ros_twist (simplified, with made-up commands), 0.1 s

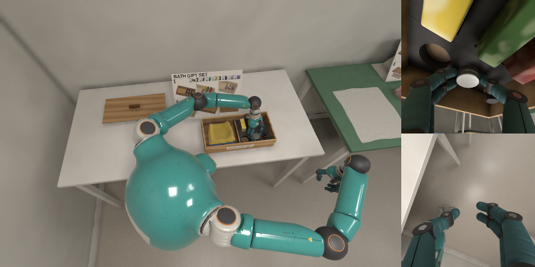R 529 -412 176, 1 1 -100, 0 -100 -1, 30, tips 0 -24 145, 12 23 147, -12 23 147. L 565 -12 49, -6 -38 -92, 100 -9 -3, 40, tips 0 30 146, 12 -27 146, -12 -27 146. Base. Camera -65 -248 1101, 32 39 -86, 75 -66 -2

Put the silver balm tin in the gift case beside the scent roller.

right_twist: {linear: {x: 0.000, y: 0.000, z: 0.000}, angular: {x: 0.00, y: 0.00, z: 0.00}}
right_gripper: {position: 0.030}
right_thumb: {thumb_x: 0.000, thumb_y: 0.000, thumb_z: 0.000}
right_index: {index_x: 0.000, index_y: 0.000, index_z: 0.000}
right_middle: {middle_x: 0.000, middle_y: 0.000, middle_z: 0.000}
left_twist: {linear: {x: 0.000, y: 0.000, z: 0.000}, angular: {x: 0.00, y: 0.00, z: 0.00}}
left_gripper: {position: 0.042}
left_thumb: {thumb_x: 0.000, thumb_y: 0.000, thumb_z: 0.000}
left_index: {index_x: 0.000, index_y: 0.000, index_z: 0.000}
left_middle: {middle_x: 0.000, middle_y: 0.000, middle_z: 0.000}
cmd_vel: {linear: {x: 0.000, y: 0.000}, angular: {z: 0.00}}
